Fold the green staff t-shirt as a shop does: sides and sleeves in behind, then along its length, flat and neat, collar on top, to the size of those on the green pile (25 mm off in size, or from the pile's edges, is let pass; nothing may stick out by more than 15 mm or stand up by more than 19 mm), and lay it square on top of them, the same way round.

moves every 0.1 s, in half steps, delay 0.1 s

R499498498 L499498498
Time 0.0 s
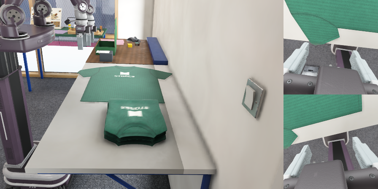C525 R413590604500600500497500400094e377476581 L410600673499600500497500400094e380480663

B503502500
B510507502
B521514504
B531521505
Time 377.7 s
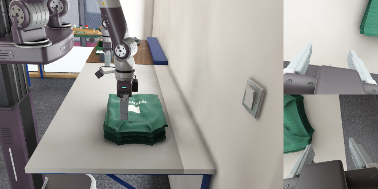C525 R484606437500600500503500400079e452488450 L453606579499600500503500400081e445480577

done
